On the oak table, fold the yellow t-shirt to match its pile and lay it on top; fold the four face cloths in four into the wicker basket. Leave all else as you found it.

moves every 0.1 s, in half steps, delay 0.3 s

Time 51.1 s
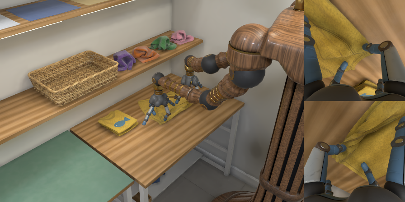C533 R560790707502600498428502570075t500453679i644500659m500547679r354500657e576678613 L504790648501600498572498430075t500547679i646500658m500453679r354500657e569708568

Rm500500501 L500506498m500499501
Ri502500498
R502502498t500503499i500500499m500495499r502500502
Rt500506499i499500501m500492498r505500504 L502506496t500502500m500496501
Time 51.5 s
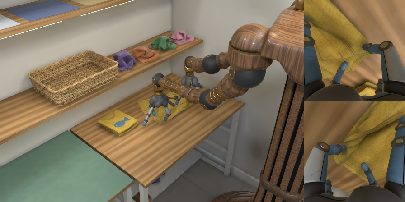C533 R560791707502600499428502570075t500453678i644500659m500547678r354500657e577679614 L504791649501600498572498430074t500547679i646500658m500453678r354500657e568707569

R506504492t500496502i501500499m500503501r504500503 L506506492t500509500m500489501
R512502486t500469505i504500496m500531505r500500501 L512506486t500516500m500481501
R516500484t500450502i504500496m500553502r496500497 L516504482t500524500m500474500
R518504482t500452499i505500496m500555500 L518504480t500527499m500468499
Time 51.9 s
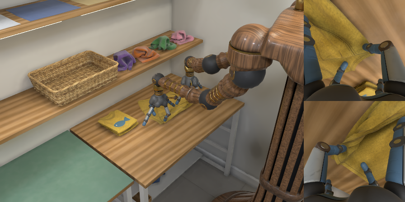C533 R560791707502600499428502570069t500455678i641500662m500543678r356500659e577679614 L504791649501600498572498430074t500548679i646500658m500454678r354500657e568707569

R516508482t500465495m500550494 L516506482t500521499m500470499
R516508484t500485498m500535492 L514504484t500504500m500478498
R516504484t500496500m500521493e500500498 L514502484t500495501m500486499
R516498484 L516502482t500492501m500495500
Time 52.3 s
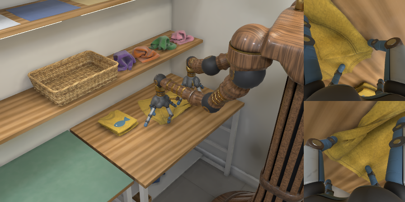C533 R563791705501600499428501570150t500411681i642500661m500582682r355500658e575680610 L507791646501600499572499430119t500571678i646500658m500433678r354500657e571711565

R514496484t500503500m500502499 L518500482m500501501
R516498482m500490503 L516500482m501508502
R516498482m500485505 L516502482m501511502
R516498484500500500500m500486505 L516502482m500513502
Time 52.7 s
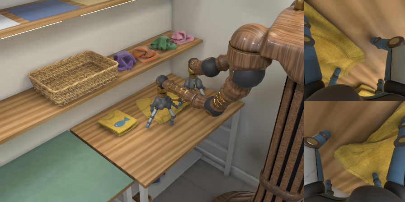C533 R566792702501600499428502570195t500398679i646500657m500617674r355500658e575680606 L509792643500600499572499430145t500574679i646500658m500410676r354500657e575714562

R516498486m500490503 L516502482m500514502
R514500484m500492502 L516502482m500514502
R514500484m500493502 L518504482498500498500m500513501
R516500484m500494502 L516504482m499512500
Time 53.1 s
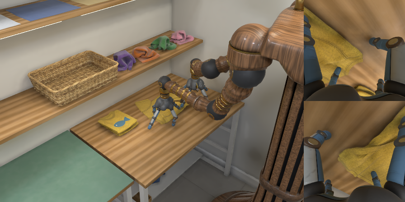C533 R569792698501600499428502570187t500399679i646500657m500606677r354500658e574681603 L513792640500600500572500430137t500572679i646500658m501416678r354500657e578717558

R516500484m500494502e498500496 L516504482e508502498
R514500484e498498496 L516504482m499507500
R516502486e500500496 L516504484
R516502484m500495501 L514504486
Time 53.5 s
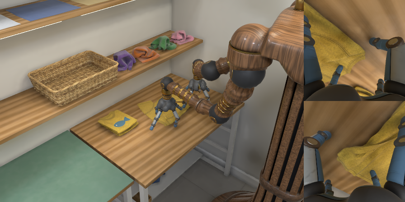C533 R572792695501600499428501570182t500400679i646500657m500601679r354500658e573682599 L516791637500600500572500431126t500572679i646500658m501427679r354500657e580720554

R516500484498500500500 L512504486m500503501
R516500484 L512504486m500502501
R516502484 L512504486
R516502484500500498500 L512504486m500502500
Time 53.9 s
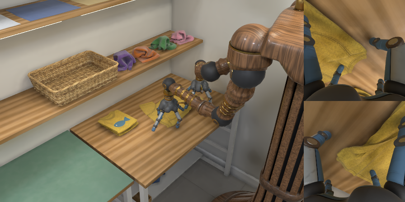C533 R575792693501600500428501570181t500400679i646500657m500600679r354500658e573681596 L519792634500600500572500430122t500572679i646500658m500431679r354500657e583722551

R516500484m500497501 L512504486
R514500484 L512504486m500502500
R514500484 L512504486498500498500m501502500
R516500484m500498500 L512504486m501501500
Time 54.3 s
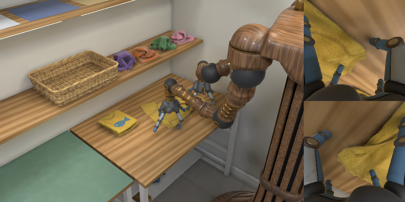C533 R578792689500600500428500570180t500400679i646500657m500599679r354500658e572682593 L521791632500600500572500430124t500572679i646500658m500429679r354500657e584724549

R516500484 L510504486
R514500484 L510504486
R516500484e498498498 L512504488
R516500484m500498501 L512504488
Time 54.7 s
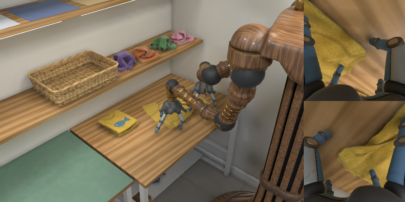C533 R582792686500600500428500570180t500400679i646500657m500599679r354500658e572683589 L523792630500600500572500430125t500572679i646500658m500428679r354500657e585726546

R514500484m500498501 L512504486m499503501
R514500484 L512504486
R514500484m500498501 L512504486
R516500486500500500500 L512504486
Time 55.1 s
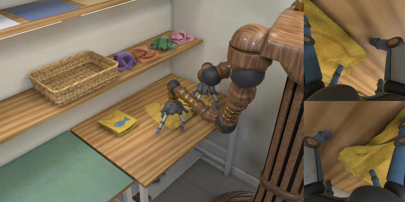C533 R585792683500600500428500570180t500400679i646500657m500600679r354500658e572683587 L525792628500600500572501430126t500572679i646500658m501427679r354500657e586727543

R516500486 L512504486
R514500484 L512504486m499505500
R514500486 L512504486
R512500488 L512504488m500506500
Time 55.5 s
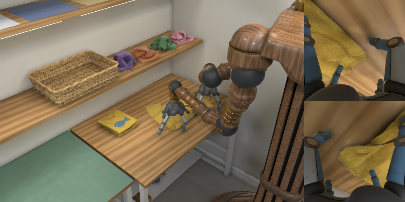C533 R588792680500600500428500570181t500400679i646500657m500600679r354500658e572684584 L527792626499600500572501430127t500572679i646500658m500426679r354500657e587729540

R508500492 L508504490
hold
hold
hold
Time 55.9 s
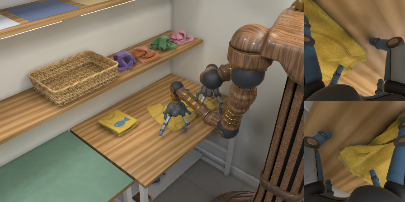C533 R591792677500600500428499569181t500400679i646500657m500600679r354500658e572684581 L529792624500600500572501430126t500572679i646500658m499427679r354500657e587730537

Rm500498500
Rt500505500m500495500 L502502496
R500498500t500511500m500490500 L502498496498500498500
Rt500511500m500488500 L502494498m500503501
R502496498t500508500m500488500 L502490500
R502494496t500505500m500487500 L500486500500500500500m500500501
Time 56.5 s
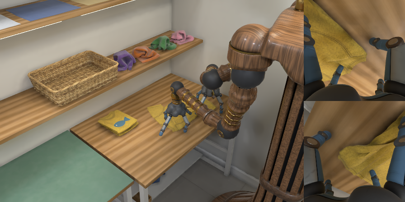C533 R591792677500600500428499569179t500401679i646500657m500600679r354500658e573684581 L530792623500600500572500430124t500572679i646500658m500429679r354500657e587730536

R500494498t500504500m500487500 L500484500m500497500
R500494498t500505500m500487500 L500482502m500497499
R500494498t500507500m500487500 L498482504500500502500
R500494498t500508500m500487500 L496484506
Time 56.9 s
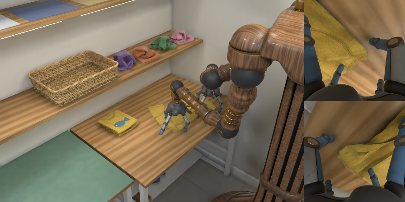C533 R591791677500600500428500569154t500413679i646500657m500586679r354500658e572684581 L530790624500600500572500430122t500572679i646500658m500431680r354500657e587730537

R500494498t500508500m500488500e496492506 L496486510502500502500m500499500
R500492498t500508500m500488500 L494486512
R500492498t500508500m500488500 L492486512
R502492498t500509500m500488500 L492490514502500502500
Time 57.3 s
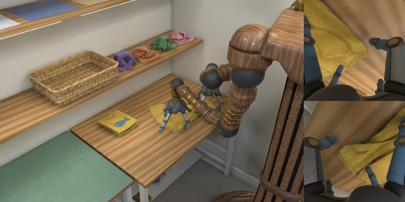C533 R591790677500600500428500569131t500420679i646500657m500571679r354500658e572684581 L529786625499600500572501430125t500572679i646500658m500428679r354500657e588729539

R502492498t500512500m500488500 L490492516
R502492498t500512500m500488500 L492492516e502486526
R502492498t500512500m500488500 L494494516
R502492496t500512500m500488500 L494498516502500502500
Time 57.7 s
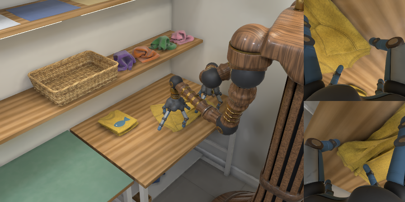C533 R591789677500600500428500569107t500431679i646500657m500557679r354500658e571682581 L527784628498600501572502430125t500572679i646500658m500428679r354500657e587728542

R502492496t500512500m500488500 L492500516
R502492496t500512500m500488500 L494502514
R502492498t500512500m500487500 L494502512502500502500
R502490498t500512500m500487500 L496502510
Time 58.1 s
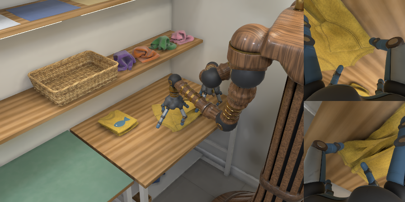C533 R591787677500600500428500569078t500446679i646500657m500543679r354500658e571682580 L525783632498600502572503430125t500572679i646500658m500428679r354500657e587725546

R504490498t500512500m500494500 L498504510
R504490496t500512500m500494499 L500504510
R504492496t500512500 L500502508
R504492496t500505497i498500502m500488495r501500501 L498502504
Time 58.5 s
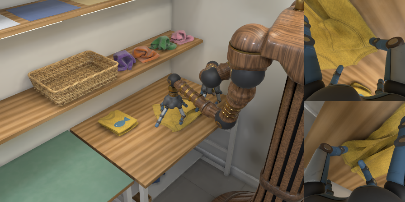C533 R591786676500600500428500569048t500461679i646500657m500529679r354500658e571681580 L524784635497600503572504430125t500572679i646500658m500428679r354500657e587724548

R506492496t500501500i499500500m500499500r499500500 L498500500502500502500
R506490496t500503499m500498499
R506492496t500512495i497500502m500488493r504500503
R506492496t500500501i503500497m500502502r501500500
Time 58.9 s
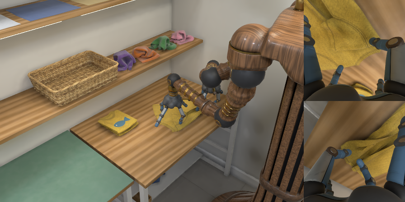C533 R592784676500600500428500569027t500475678i646500657m500522678r354500658e570681579 L523785637497600503572504430125t500572679i646500658m500428679r354500657e586723550

R506494496t500499501m500501501
R504494496t500503498i503500497m500494497r498500498
R506494496t500499501i503500497m500505502
R506494496t500498502
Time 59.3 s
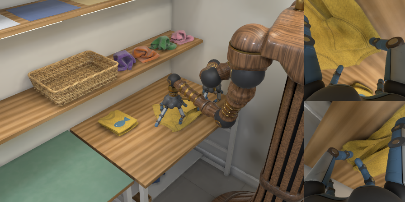C533 R593783676500600500428500569012t500482675i639500663m500514674r359500662e570680579 L523785637496600504572505430125t500572679i646500658m500428679r354500657e586723550

R506496496i507500493r497500497
R508498496
R508498496
R506498496r494500495
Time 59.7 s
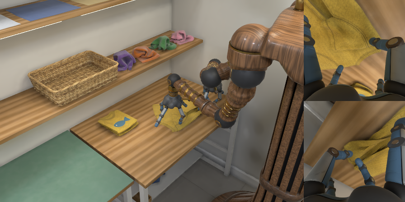C533 R594782675500600500428500569021t500479678i638500664m500519677r362500664e570680578 L523785637496600504572505430125t500572679i646500658m500428679r354500657e586723550

R506500496
R506500496
R506500496r495500496
R506500496r495500496
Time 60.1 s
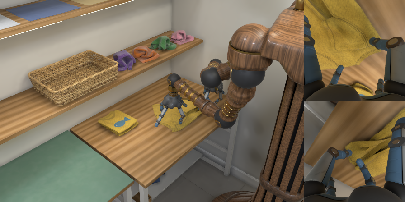C533 R595782675500600500428500570026t500477679i640500663m500523679r363500665e570680578 L523785637496600504572505430125t500572679i646500658m500428679r354500657e586723550

R508500496r495500496
R508502496r496500496
R506502496e498496506
R506500496
